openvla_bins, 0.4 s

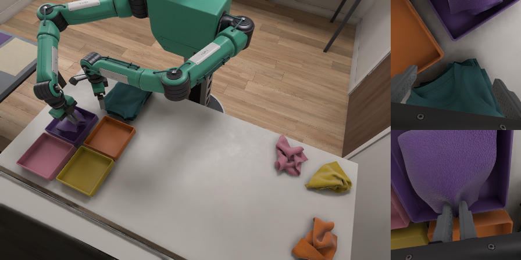R -578 -46 1121, 13 55 82, 40 -79 47, 10. L -457 -156 1111, -20 55 81, -41 -80 44, 110. Base. Camera 1049, 4 -50 -86

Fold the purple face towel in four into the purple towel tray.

118 119 123 119 142 120 18 128 128 128 128 128 128 255 128 128 128
